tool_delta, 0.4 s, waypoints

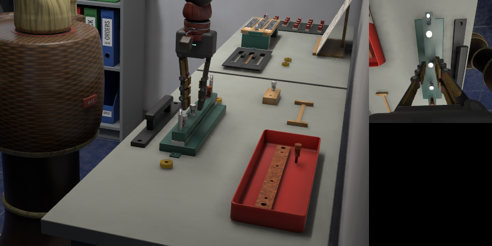R 44 481 1385, 0 100 0, -96 1 28, 25. Base. Camera 574, 2 36 93, 100 -5 0

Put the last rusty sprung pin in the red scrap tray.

R499500484500500500507 B500500500
